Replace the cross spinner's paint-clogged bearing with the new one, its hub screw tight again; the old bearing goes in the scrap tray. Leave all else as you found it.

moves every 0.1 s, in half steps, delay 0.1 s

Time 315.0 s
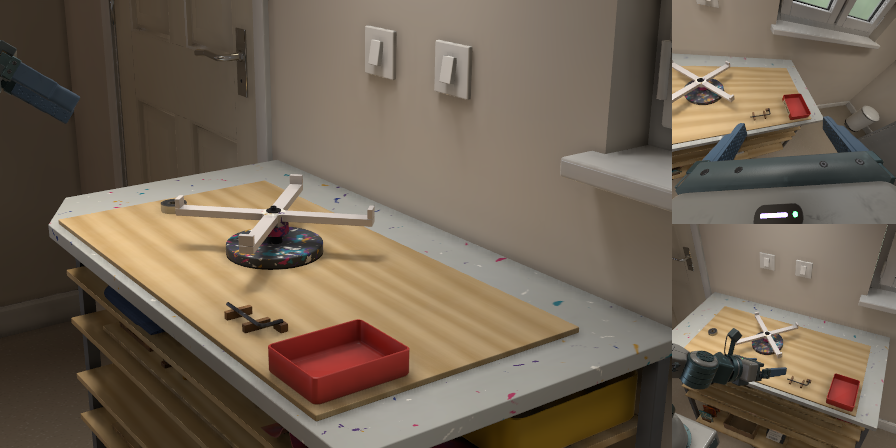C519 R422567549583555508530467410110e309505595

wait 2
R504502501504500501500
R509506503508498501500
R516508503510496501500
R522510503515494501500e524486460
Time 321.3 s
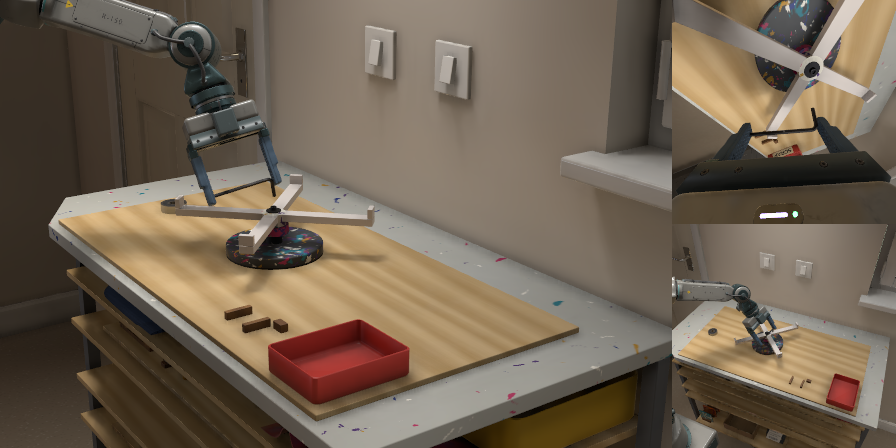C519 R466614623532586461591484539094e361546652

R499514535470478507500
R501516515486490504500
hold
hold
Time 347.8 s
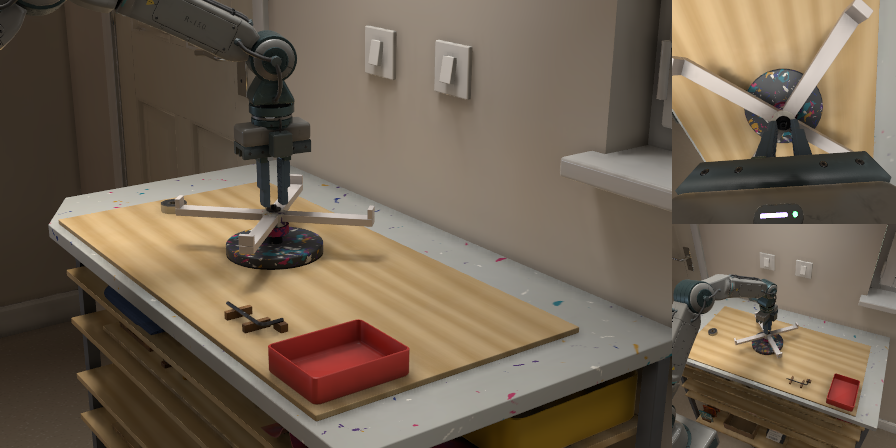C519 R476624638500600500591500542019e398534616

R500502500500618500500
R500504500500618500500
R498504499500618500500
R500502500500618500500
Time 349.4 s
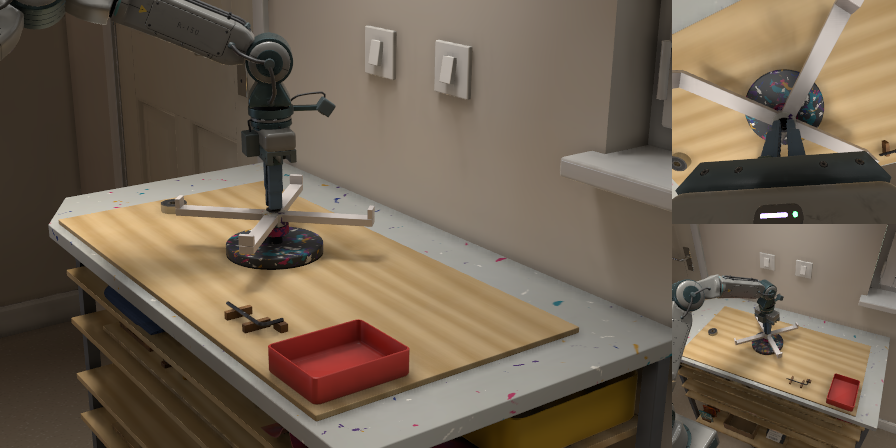C519 R476625638500600500536500407008e393539627

R501500498500384500500
R501500498498382499500
R501500498500382500500
R501500498500382500500
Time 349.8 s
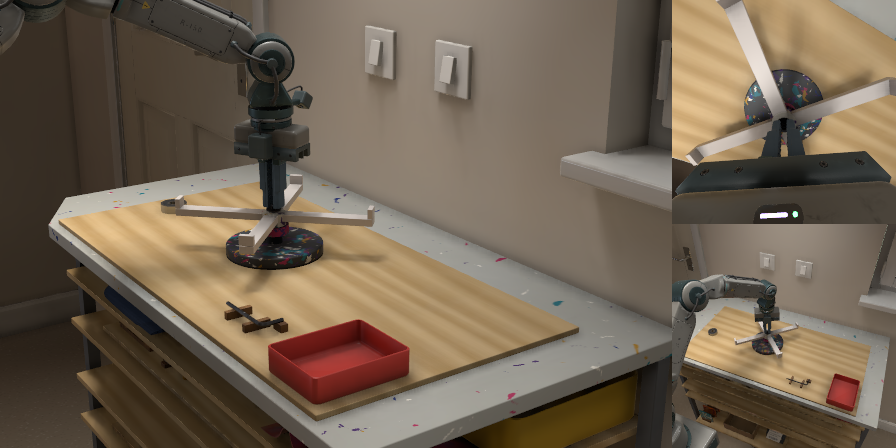C519 R476625638500600499593500464008e395536622

R501500498501380498500
R501500498501380498500
R503500499500382500500
R503500499500382500500
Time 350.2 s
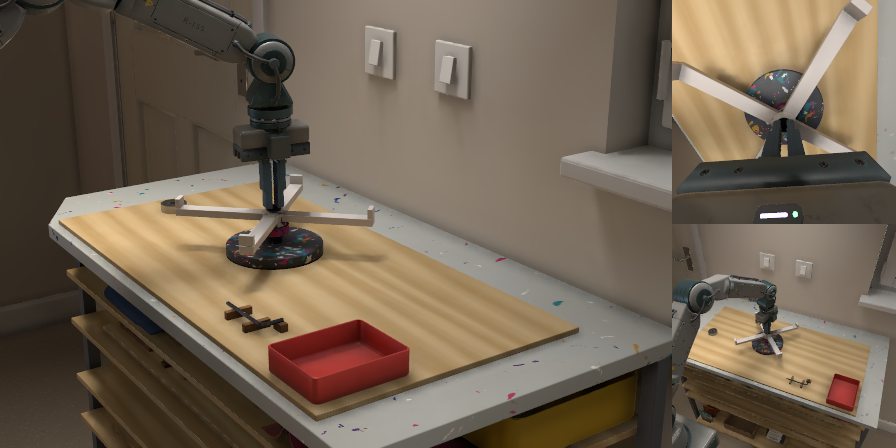C519 R475625638500600500587500549008e398534616

R503500499501382498500
R503500499501382498500
R503500499501380498500
R503500499501380498500
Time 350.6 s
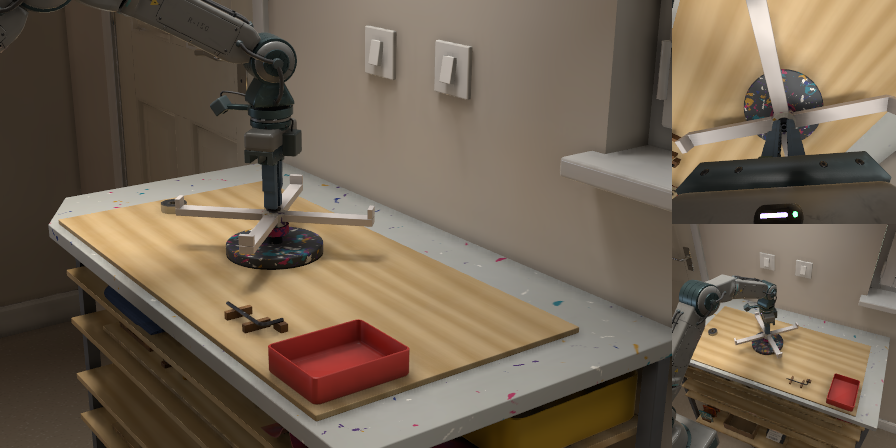C519 R475625638500600500530500595008e400533610

R503500499501382498500
R503500499501382498500
R503500499501380498500
R503500499501380498500
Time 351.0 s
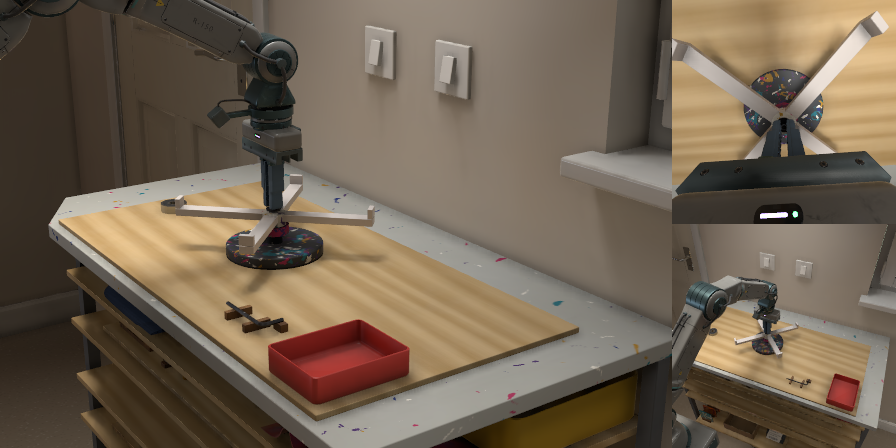C519 R475625638500600500437500577008e403533603

R502500501501382498500
R502500501501382498500
R502500501501382498500
R502500501501380498500
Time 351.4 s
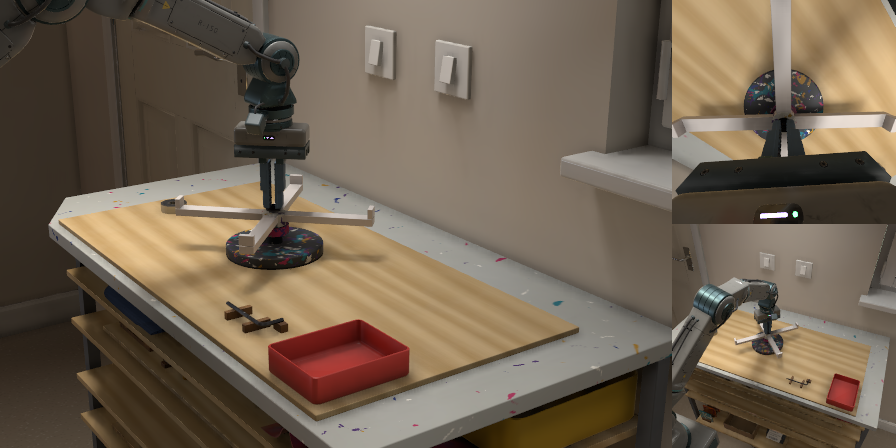C519 R476625638499600500400499501008e406534597

R502500501501380498500
R502500501503382499500
R502500501503382499500
R500500500501382498500
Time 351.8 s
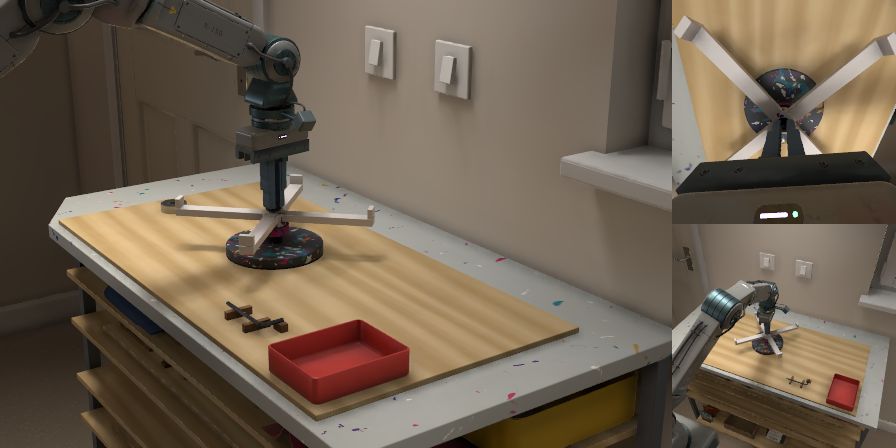C519 R476625638499600500435499424008e410535591

R500500500501382496500
R500500500503380499500e519516464
R500500500503380499500
R501500498503392499500
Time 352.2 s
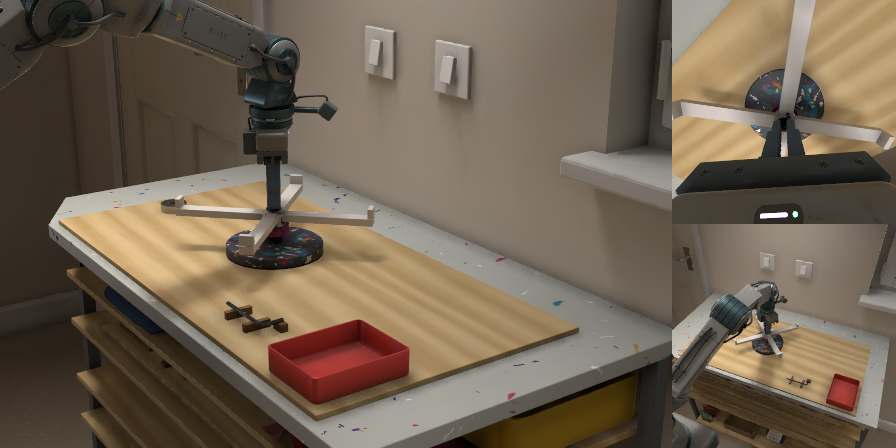C519 R476625638500600499517500401008e413538585

R501500498501436498500
R501500498500478500500
hold
R501500498500500500500
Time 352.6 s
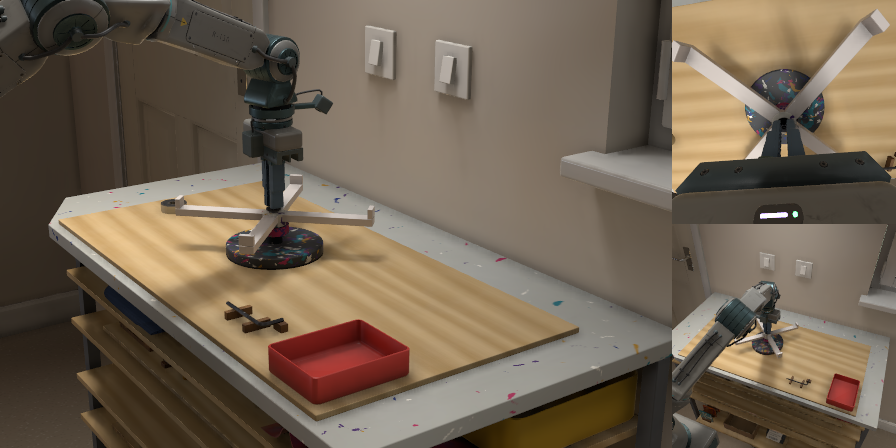C519 R476625638500600500554500416008e415540582

hold
R501500498500502500511
hold
hold
R499500502500500500500
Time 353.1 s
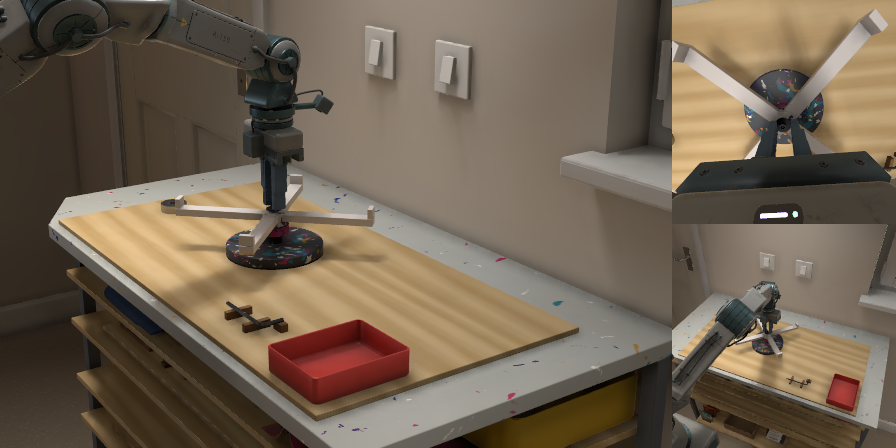C519 R476625638500600500554500416019e415540582

R499500502500510500500
R500496500500552500500
R498494499499596502500
R497494501499616502500
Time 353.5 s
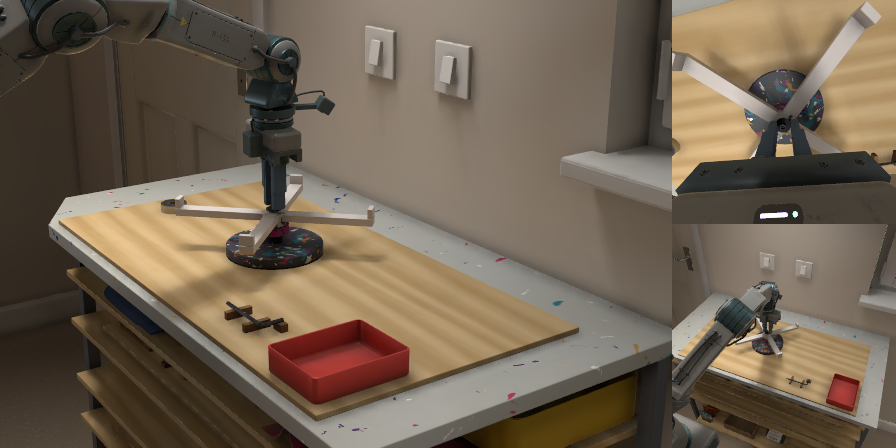C519 R476625638500600500540500408019e414539583

R499498502499618502500
R500500500499618502500
R501498498497618501500
R500498500497620501500
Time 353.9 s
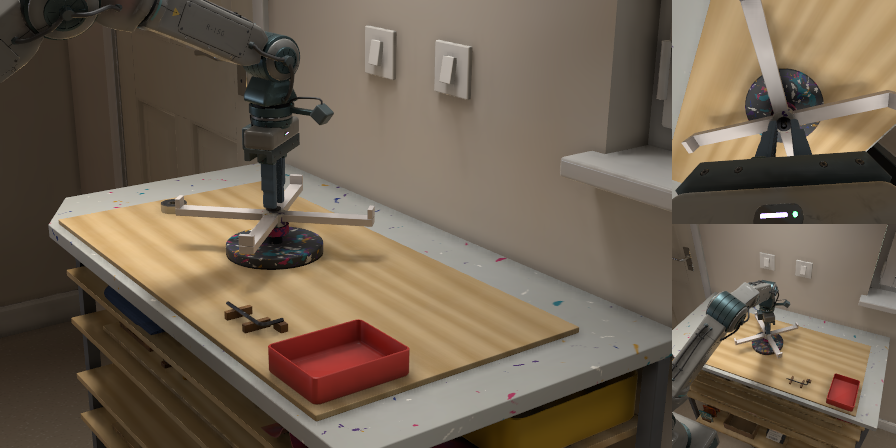C519 R476624638500600500457500410019e411536588

R502500501499620502500
R500500500499618502500
R500500500499618502500
R499500502500618500500
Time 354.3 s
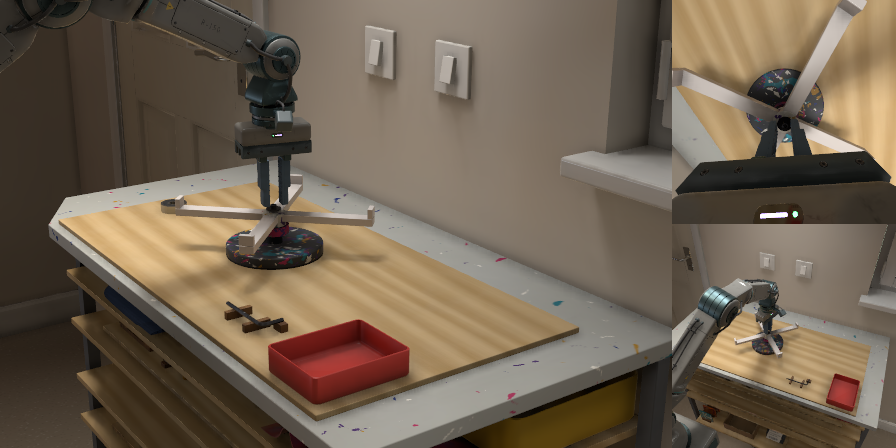C519 R476624638500600500403500476019e408534594

R500500500500618500500
R501500498499618502500
R500500500499618502500
R500500500499620502500
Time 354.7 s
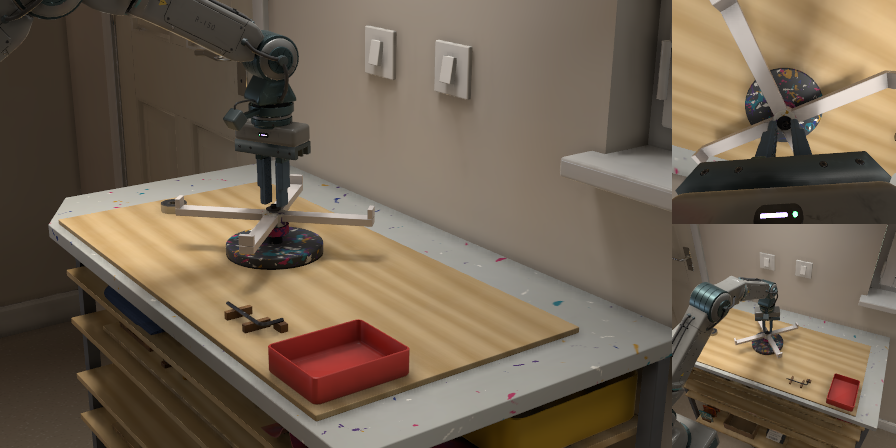C519 R476624638500600500419500559019e404532600

R498500499499620502500
R500500500499618502500
R500500500499618502500
R500500500500618500500
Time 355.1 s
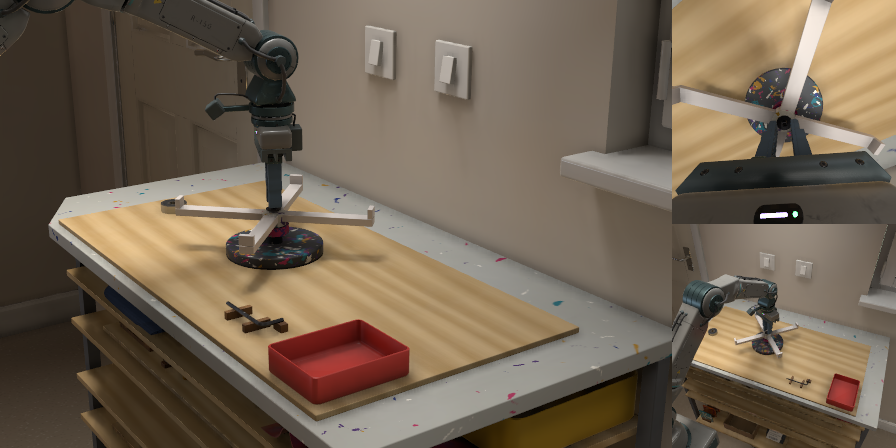C519 R476624638500600500493500600019e402532607

R501500498500618500500
R500500500500618500500
R500500500499618502500
R500500500499618502500
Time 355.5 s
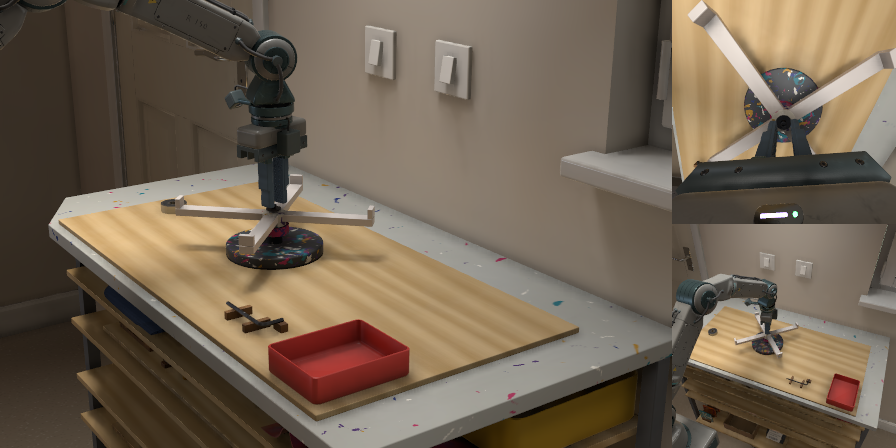C519 R476624638500600500572500570019e399533613

R500500500500620500500
R498502499500620500500
R498502499500618500500
R501504498500618500500
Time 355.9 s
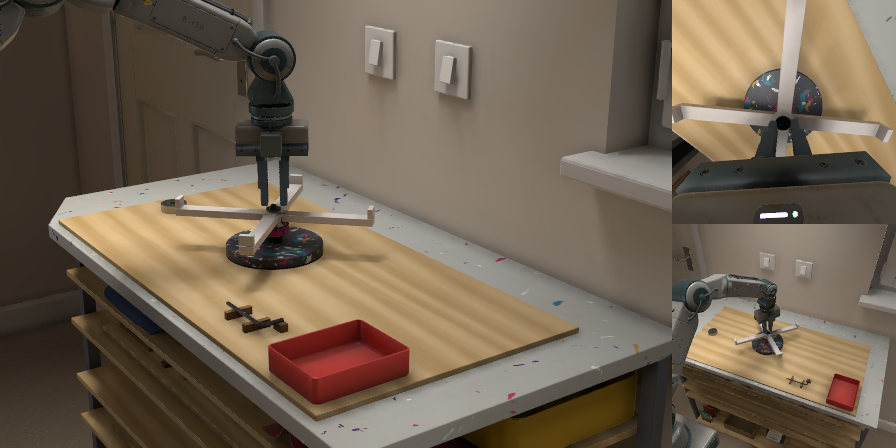C519 R476624638500600500599500489019e396535619

R500504500500618500500
R500502500500618500500
R500500500500608500500
R500500500500566500500
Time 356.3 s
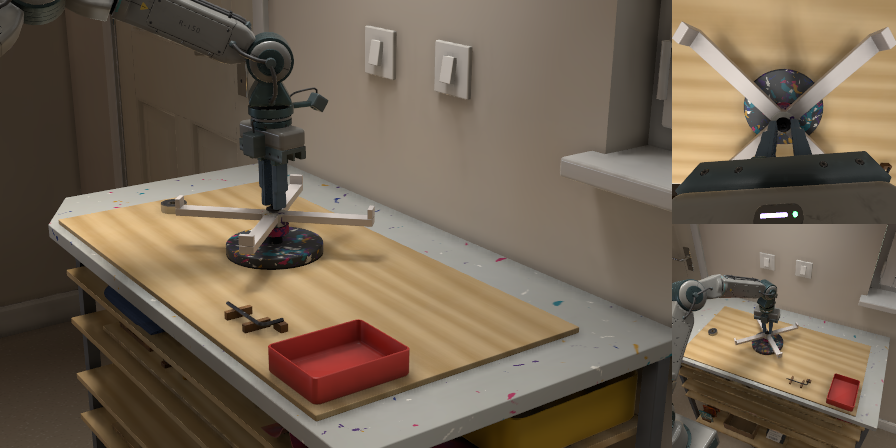C519 R476625638500600500556500417019e394538625

hold
R501500498500502500500
hold
R500500500
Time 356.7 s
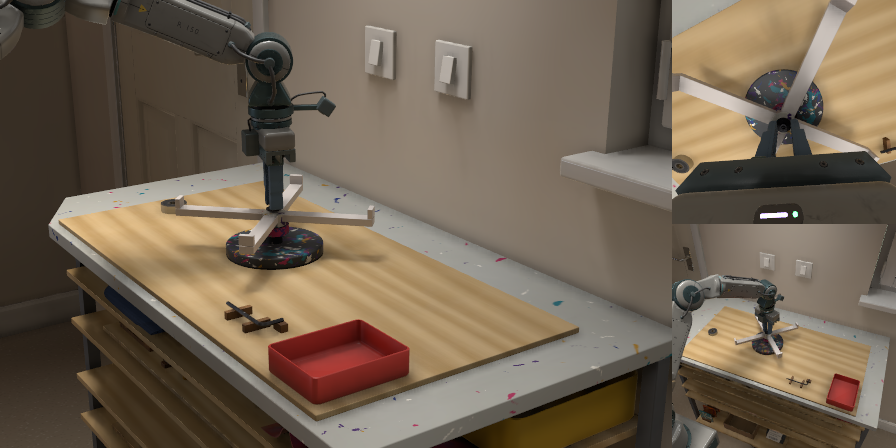C519 R476625638500600500529500404019e393539627

R500498500500500500488
hold
R500500500
hold
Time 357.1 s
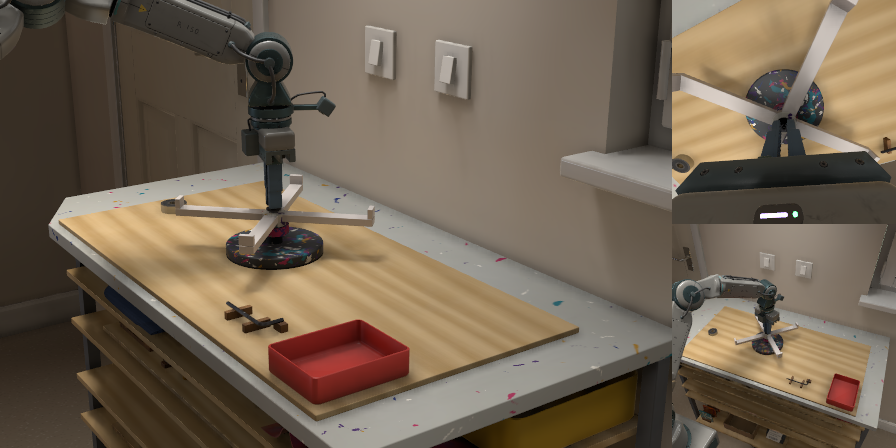C519 R476625638500600500529500404008e393539627

hold
R501500498500470500500
R501500498500422500500
R501500498500392500500
R501500498498382499500
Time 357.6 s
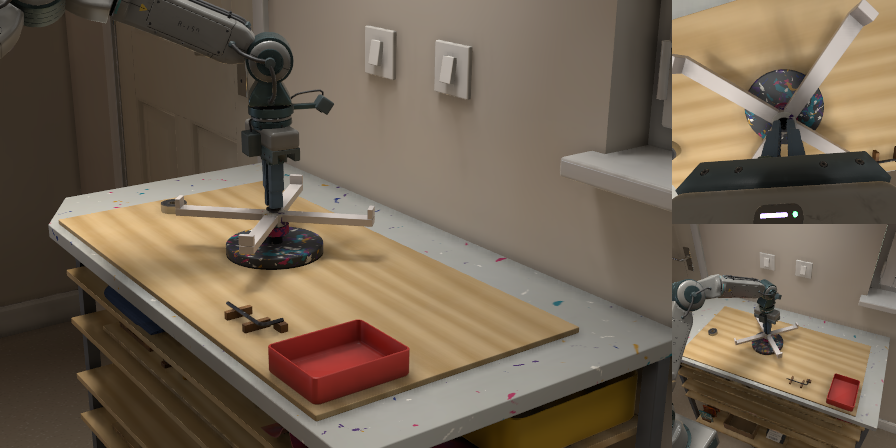C519 R476625638500600500553500415008e394538626

R501500498498380499500
R501500498500380500500
R501500498500382500500
R503500499500382500500
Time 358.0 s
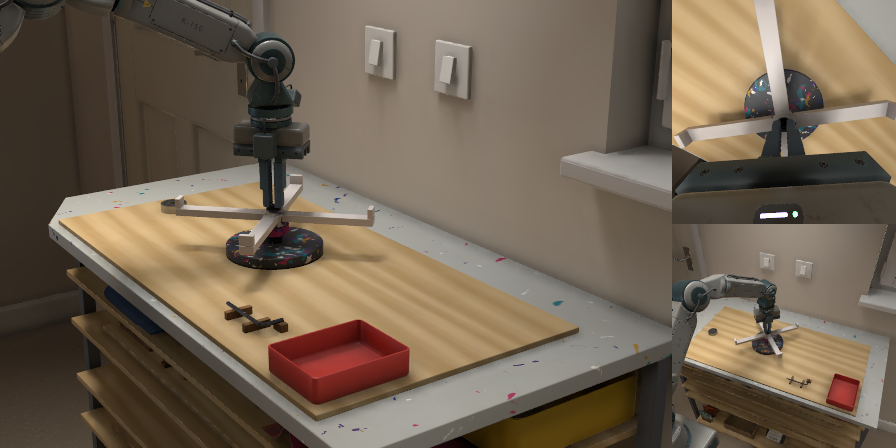C519 R476625638500600500599500486008e396535620

R503500499500382500500
R503500499501382498500
R503500499501380498500
R503500499501380498500
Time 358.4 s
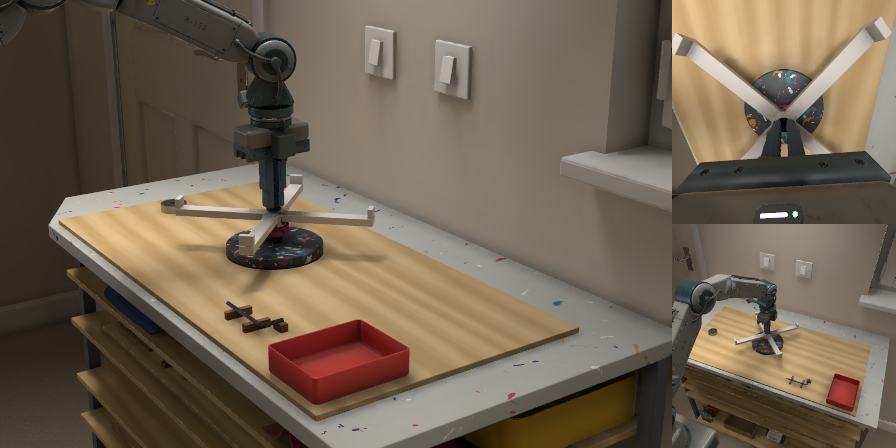C519 R475625638500600499582501558008e399533613

R503500499500382500500
R503500499500382500500
R503500499501382498500
R503500499501380498500
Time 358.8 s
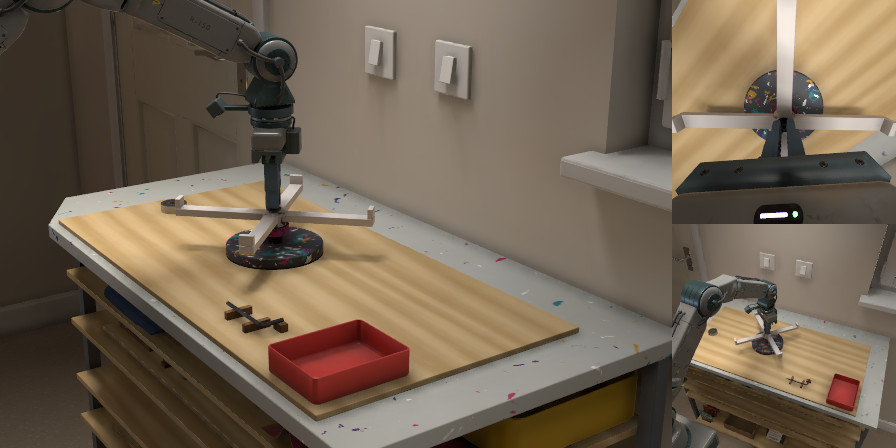C519 R475625638499600500497500600008e402533607

R503500499501380498500
R503500499501382498500
R503500499501382498500
R502500501501382498500
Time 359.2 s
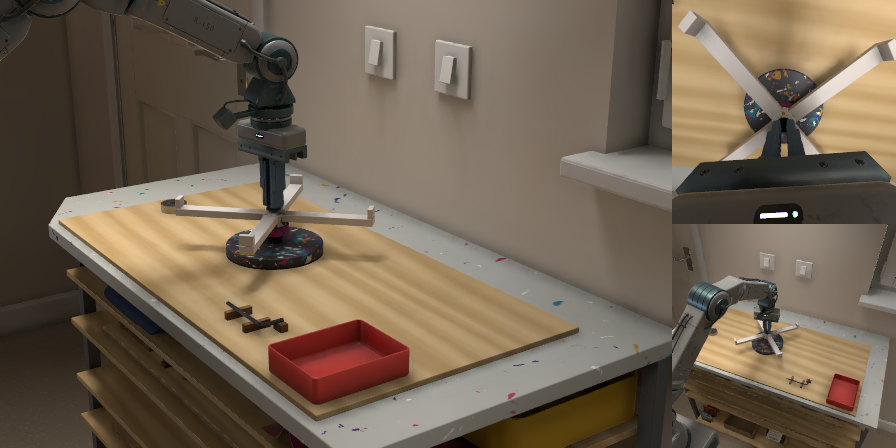C519 R476625638500600500421500562008e404533601

R502500501501382498500
R502500501501380498500
R502500501501380498500
R502500501501382498500e519512464
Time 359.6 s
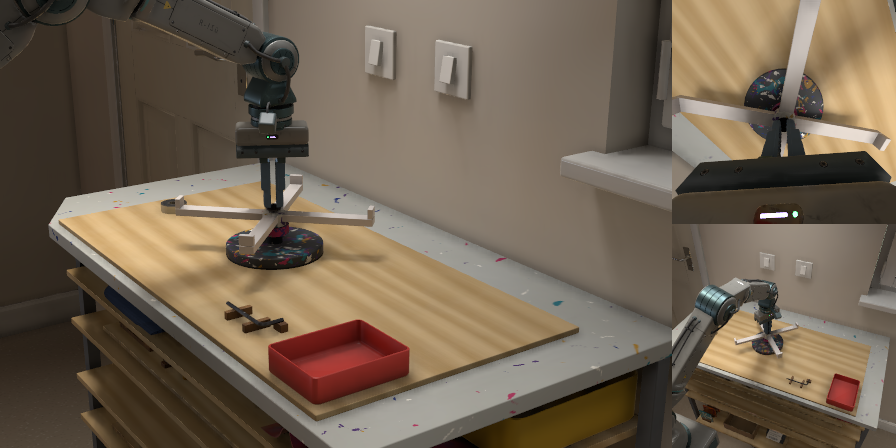C519 R476625638500600499402500480008e407534595

R502500501501382498500
R502500501503380499500
R502500501503380499500
R500500500501382498500
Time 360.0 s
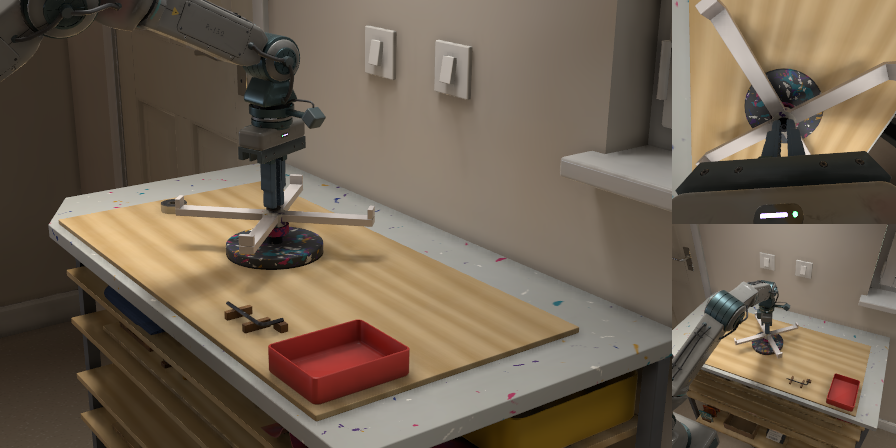C519 R476625638500600499453499412008e411536588

R500500500501382498500
R500500500503382499500
R501498498503412499500
R501496498501458498500
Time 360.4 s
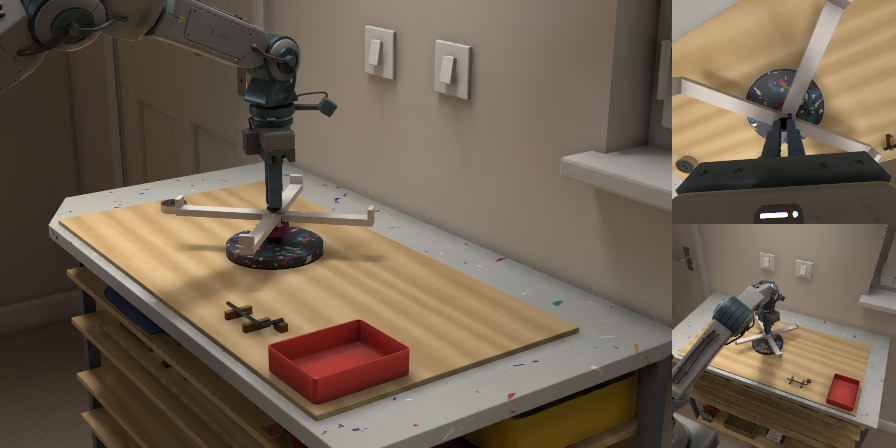C519 R476625638500600500527500404008e414540583

R501496498
hold
R500498500
hold
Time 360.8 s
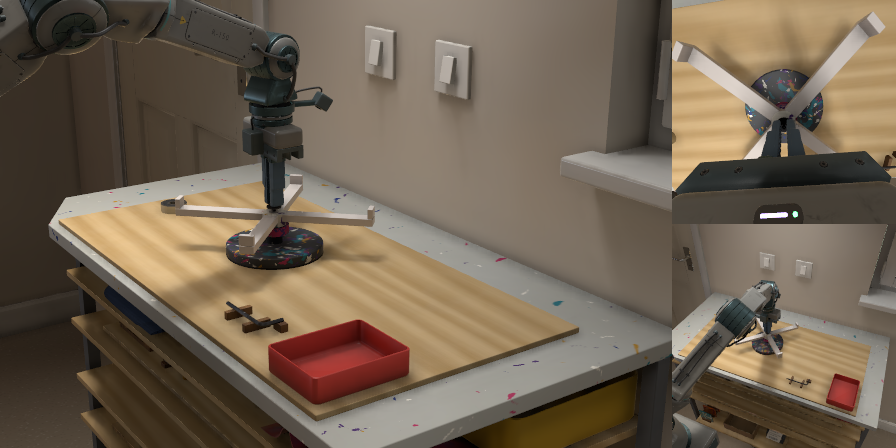C519 R476624638500600500554500416008e415540581

hold
R500490500
R500474500
R490466511
R476468528499498502500
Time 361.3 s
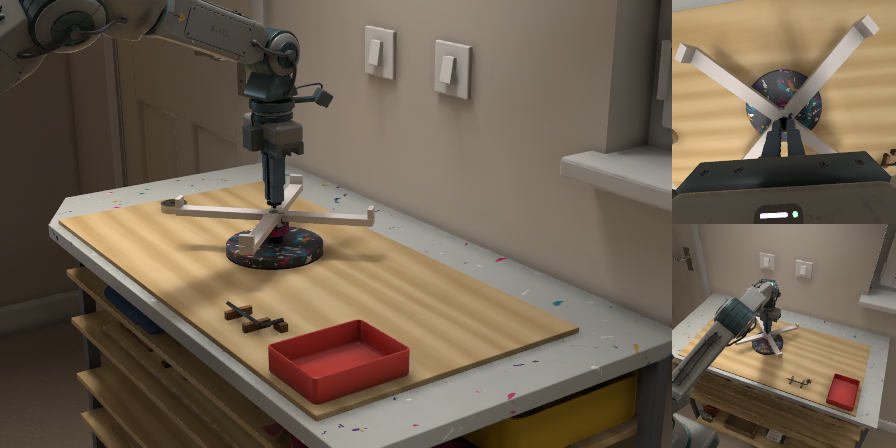C519 R476622638500600500554500416008e414539581

R458492549
R445526564500498500500
R438550570500496500500
R436556571500496500500
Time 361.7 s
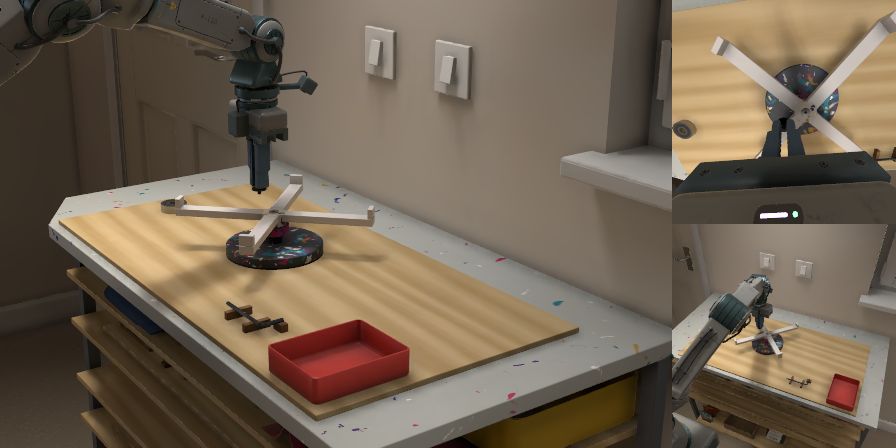C519 R468620647500600500555500416008e412537586

R439558568
R445558562500498500500
R462556544
R480550523500498500500
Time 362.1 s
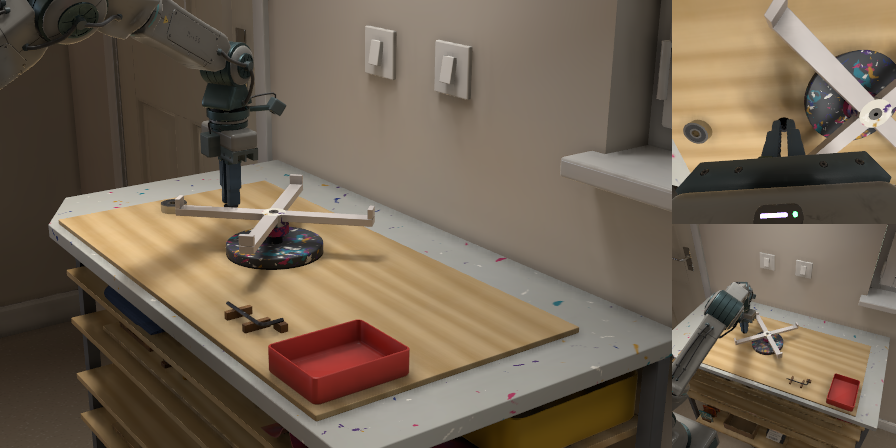C519 R457631660500600500556500417008e412539595

R492534506
R498514499
hold
hold
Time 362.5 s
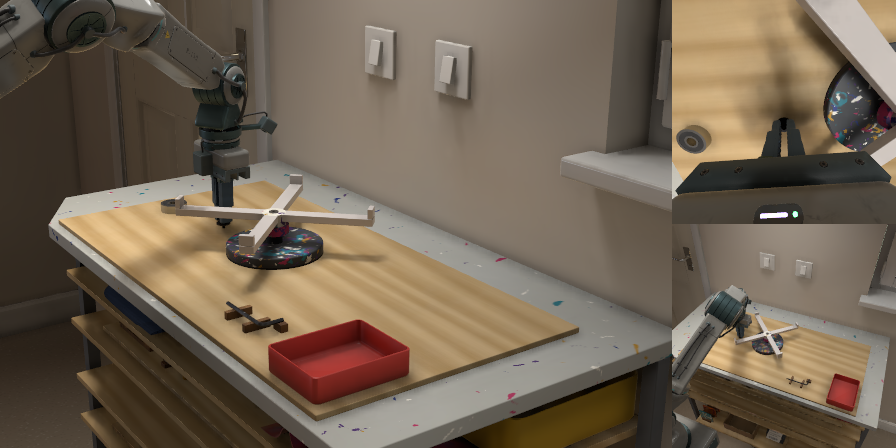C519 R453640664500600500557500418008e413542598

hold
R500502500
R500506500
R500508500
R500508500
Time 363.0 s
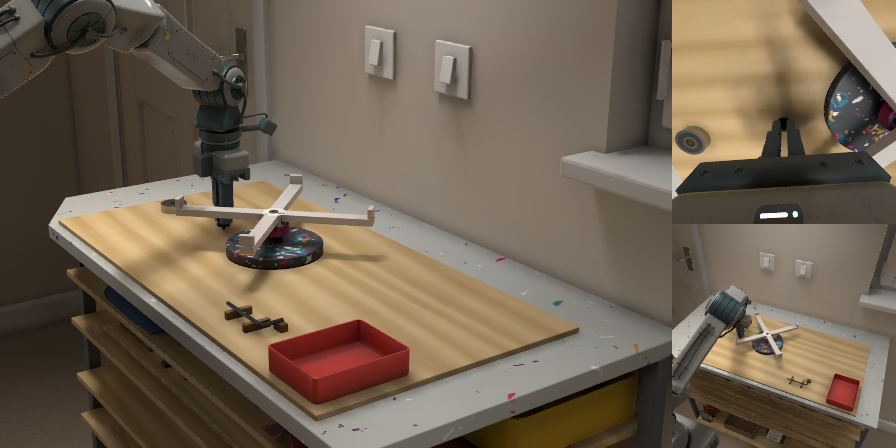C519 R453641664500600500557500418008e413542598

R500506500
R500508500
R500500500
hold
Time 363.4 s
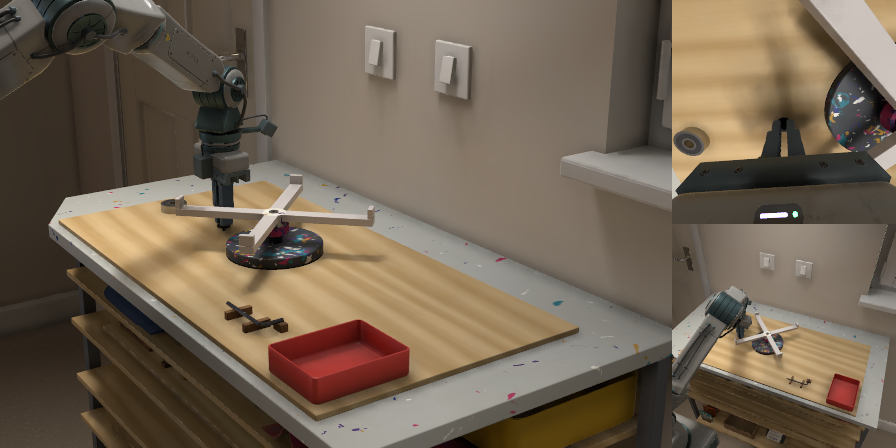C519 R453641665500600500557500418008e413543598

hold
hold
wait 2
R500500500500500500514
hold
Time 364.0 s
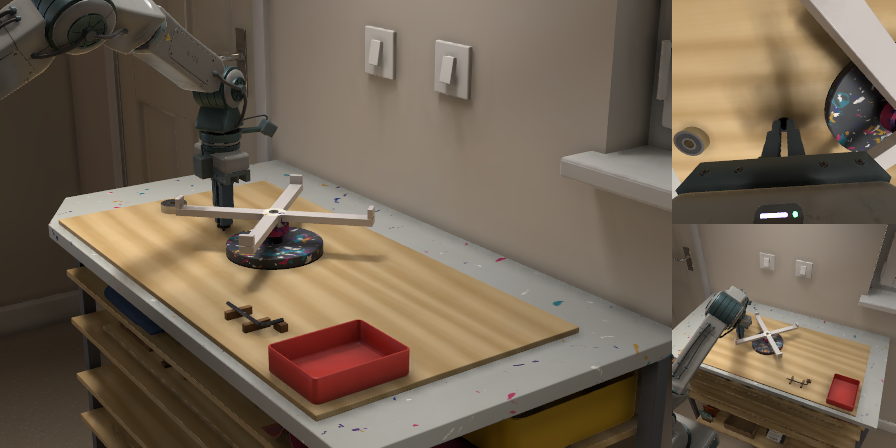C519 R453641665500600500557500418008e413543598

hold
hold
R501486498
R501464498501502498500
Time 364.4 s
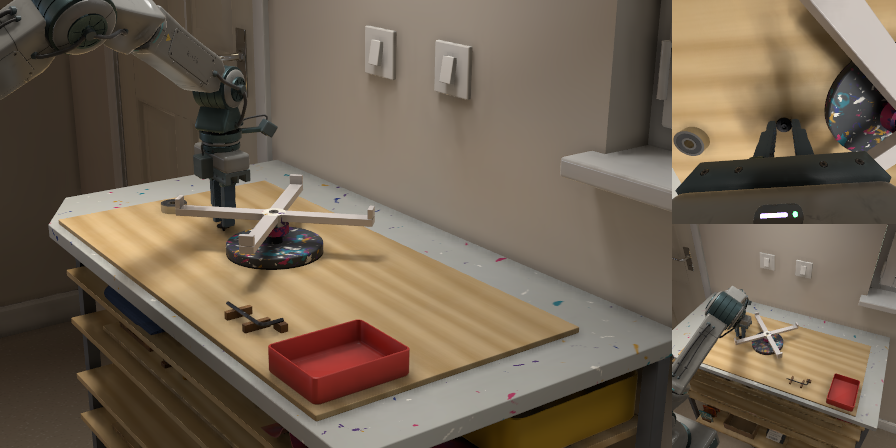C519 R453641665500600500557500418022e413543598

R510438491504510489503
R521422475506524475500
R531428458507536460504
R539450448509546450500
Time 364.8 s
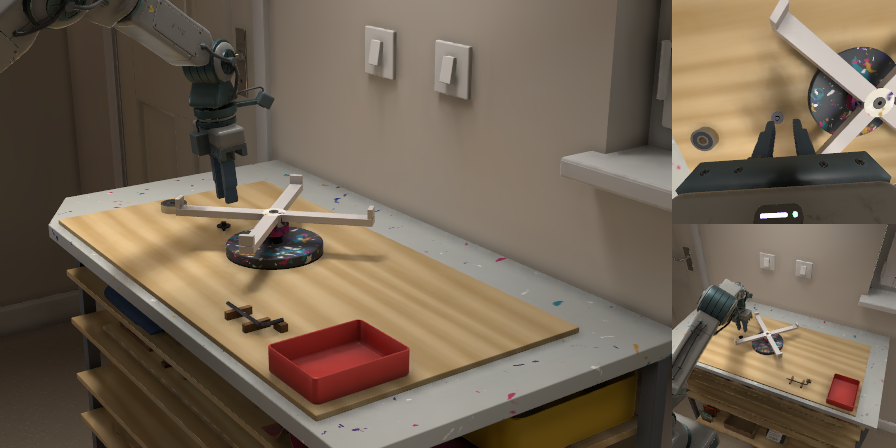C519 R456628661513599502547496412029e407534595

R542470445510550446505
R541478442510550444500
R539478441510550446503
R536480443509548448500e446480547
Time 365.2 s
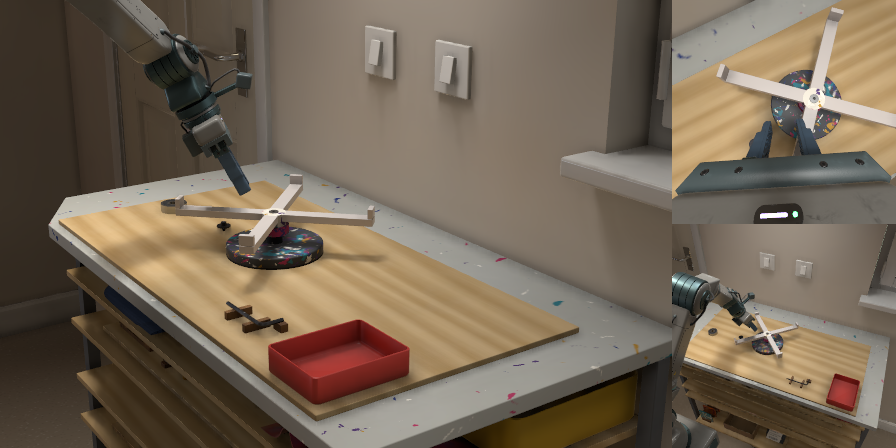C519 R465621649551586498510492401037e390519598

R532490450509542455500e469496540
R522506465507530467500
R513516481505518480500
hold
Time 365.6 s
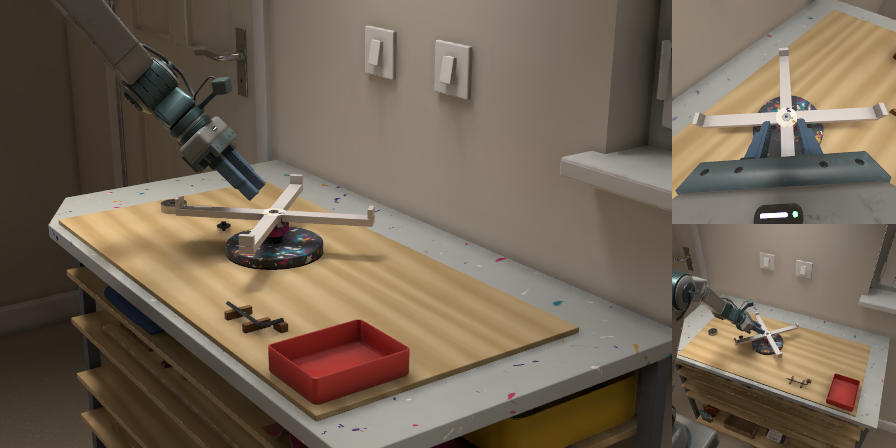C519 R470620640571569487483499402037e383517606

hold
hold
R500502500
R501510498
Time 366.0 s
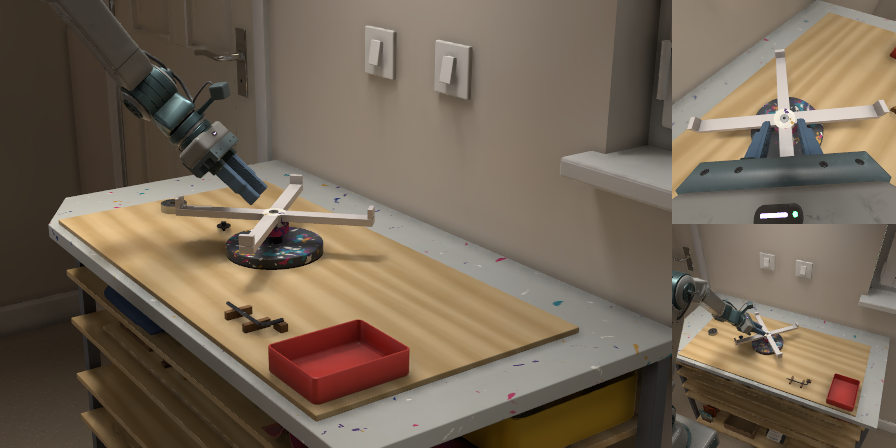C519 R471621639572568486481500402037e383518608

R501524496
R501534498
R500532500
R498524499
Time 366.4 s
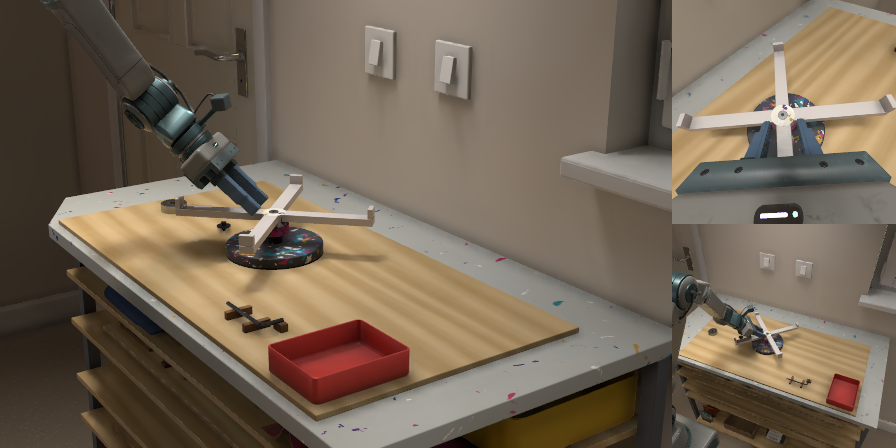C519 R471626639572568486481500402037e385520609

hold
hold
hold
R500500500498500499463
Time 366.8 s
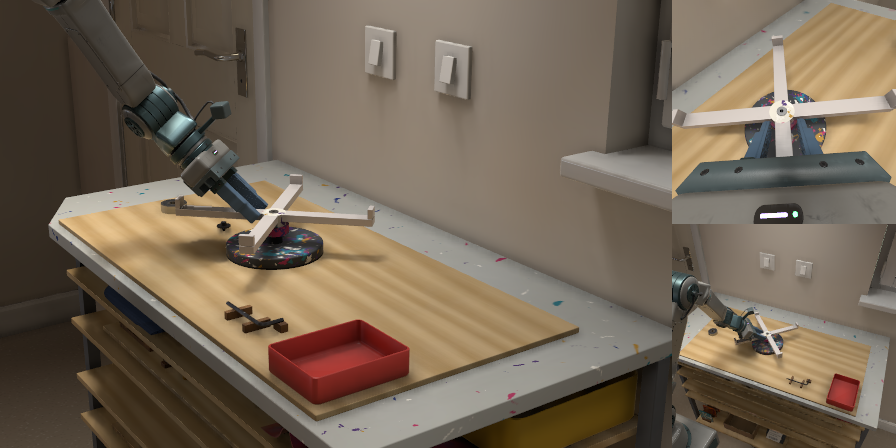C519 R471628639572568486481500402037e386521610

hold
hold
hold
R501494498
R501482498
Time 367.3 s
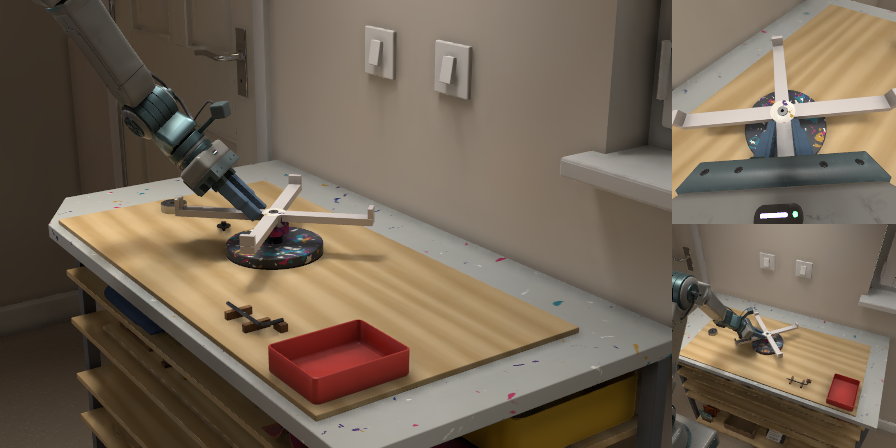C519 R471628639573567486481500402021e386522611

R501468498
R500462500
R506460494
R519456481
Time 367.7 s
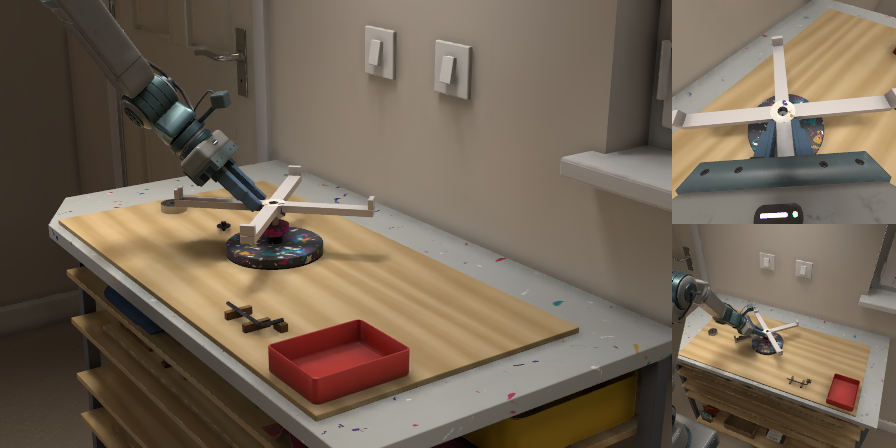C519 R471623639572568486481499402021e384519609

R538468462
R560500440
R574528424
R579538417
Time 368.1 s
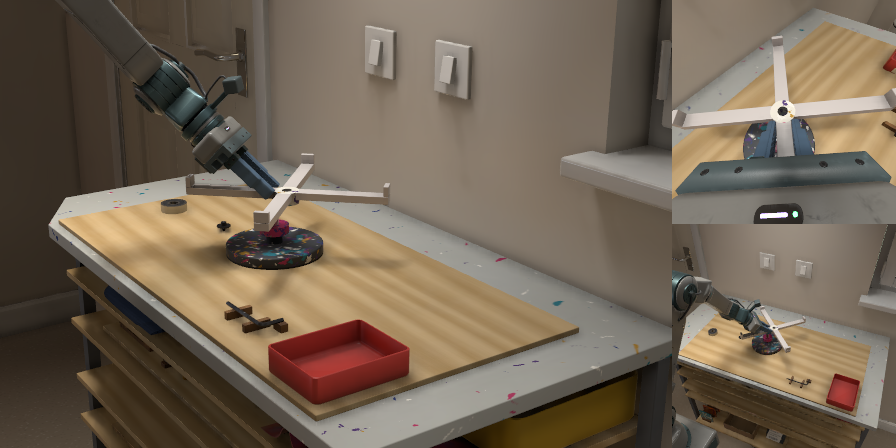C519 R478618631572568486481499402021e385518604

R578540419501500498500
R578542419
R569548428
R547556448e553542480
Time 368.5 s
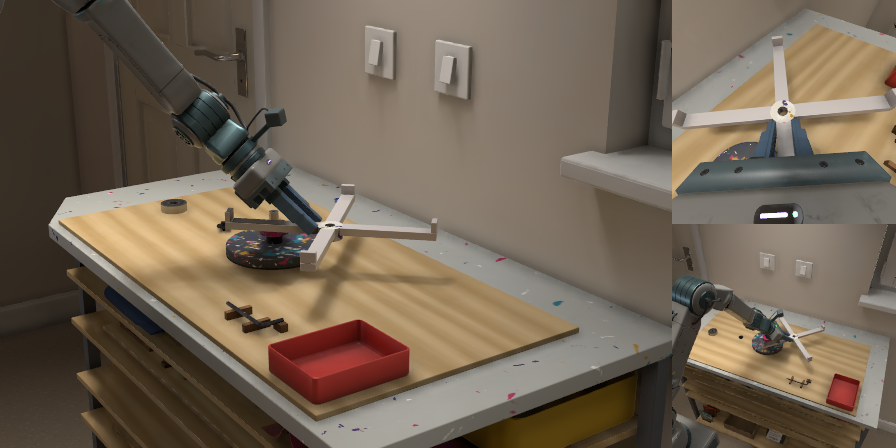C519 R495627614572568486481500402021e396525601

R527558471
R510548489
R500532500
R497514501
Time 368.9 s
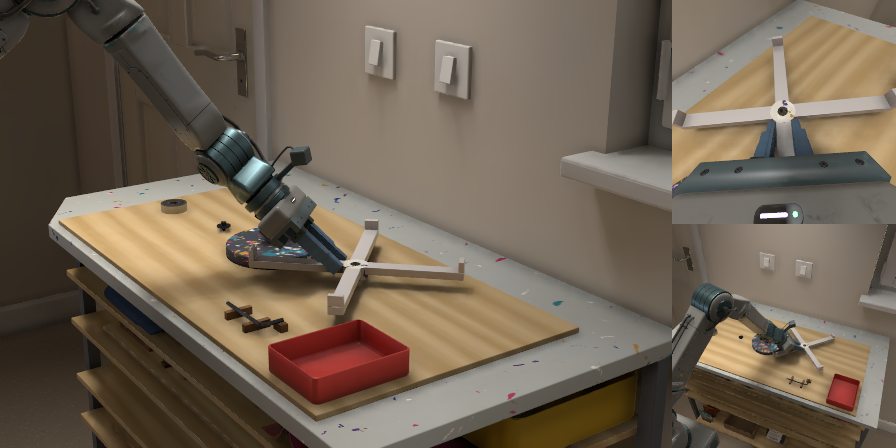C519 R502639606572568486481500402021e406533598

hold
hold
R500502500499500502517
hold
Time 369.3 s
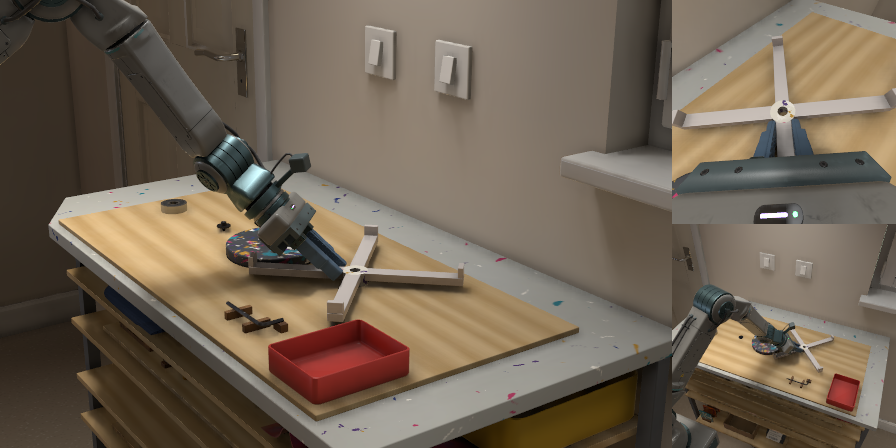C519 R502640606573567486481500402021e407534598

hold
hold
R499486502
R496462505
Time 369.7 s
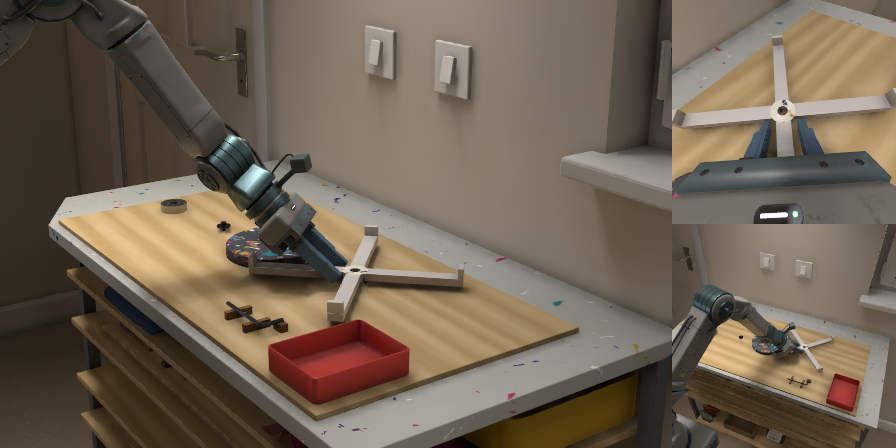C519 R502640606572568486481499402038e407534598

R485438518501500498507
R466430543
R447436569500500500508
R431456586
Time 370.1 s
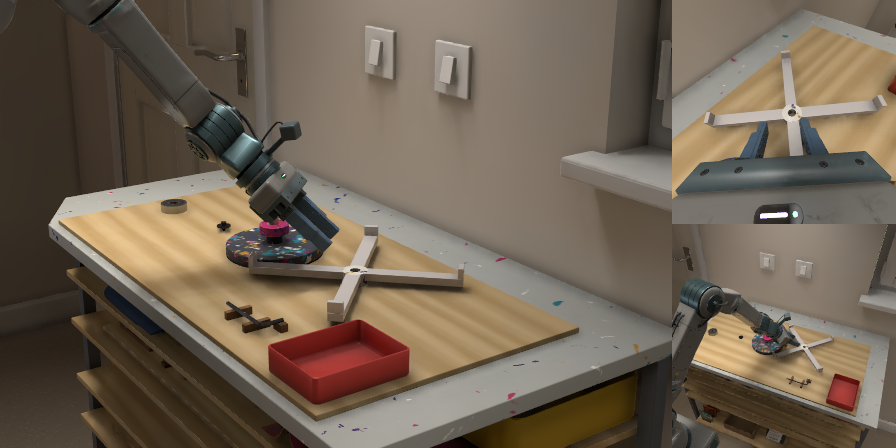C519 R497628613573567486481500402054e399527600

R427470591499500502508
R427478591
R438486578
R455506557
